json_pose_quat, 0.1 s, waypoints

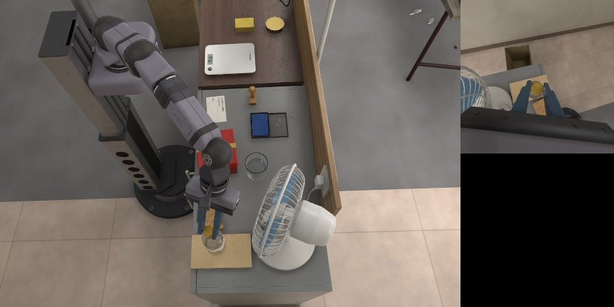R 353 -577 234, -17 -42 -89, -92 38 0, 30. Camera 465 -804 1162, -5 45 -89, 100 -1 -6
{"arm": {"position": [0.353, -0.577, 0.234], "rotation": [0.194, 0.540, -0.808, 0.131], "gripper": 0.030}}

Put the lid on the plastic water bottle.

{"arm": {"position": [0.354, -0.577, 0.232], "rotation": [0.193, 0.545, -0.806, 0.130], "gripper": 0.000}}
